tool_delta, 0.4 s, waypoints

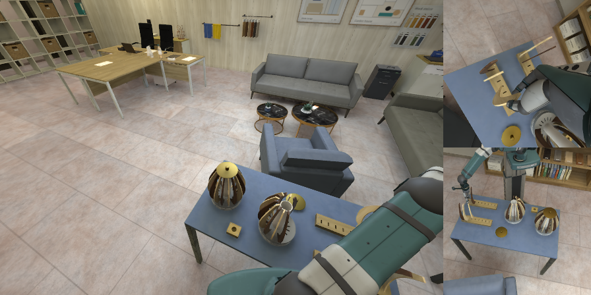R 732 705 386, 4 80 60, -4 60 -80, 7, tips 16 31 124, 16 60 126, 6 45 63. Base. Camera 1820, 0 66 75, 100 0 0

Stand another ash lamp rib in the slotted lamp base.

R456493504500454438493t501513496i502488496m500500500
